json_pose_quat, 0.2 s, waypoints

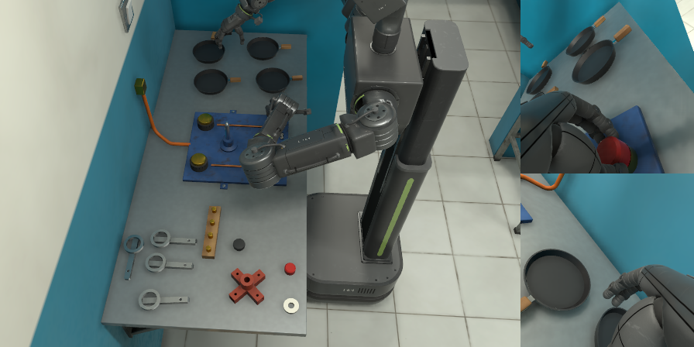R 502 -394 117, 0 0 -100, 97 26 0, 68, tips 13 -1 105, 20 80 105, 5 80 105, -8 34 55, -18 33 50. L 313 -97 30, -1 -1 -100, -26 97 0, 23, tips 12 -21 104, 20 -56 105, 5 -58 105, -8 -36 47, -18 -35 43. Base. Camera 321 1041 1279, 3 -59 -81, -100 -5 0
{"right": {"position": [0.502, -0.394, 0.117], "rotation": [0.001, 0.610, 0.792, 0.002], "gripper": 0.068, "thumb": [0.013, -0.001, 0.105], "index": [0.020, 0.080, 0.105], "middle": [0.005, 0.080, 0.105], "ring": [-0.008, 0.034, 0.055], "little": [-0.018, 0.033, 0.050]}, "left": {"position": [0.313, -0.097, 0.030], "rotation": [0.003, 0.131, -0.991, 0.002], "gripper": 0.023, "thumb": [0.012, -0.021, 0.104], "index": [0.020, -0.056, 0.105], "middle": [0.005, -0.058, 0.105], "ring": [-0.008, -0.036, 0.047], "little": [-0.018, -0.035, 0.043]}, "base": [0.000, 0.000, 0.000]}

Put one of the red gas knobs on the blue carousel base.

{"right": {"thumb": [0.013, -0.001, 0.104], "middle": [0.005, 0.079, 0.105], "little": [-0.017, 0.033, 0.051]}, "left": {"position": [0.313, -0.096, 0.029], "rotation": [0.004, 0.131, -0.991, 0.001], "gripper": 0.008, "thumb": [0.013, -0.034, 0.101], "index": [0.019, -0.051, 0.103], "middle": [0.005, -0.052, 0.103], "little": [-0.018, -0.034, 0.043]}}
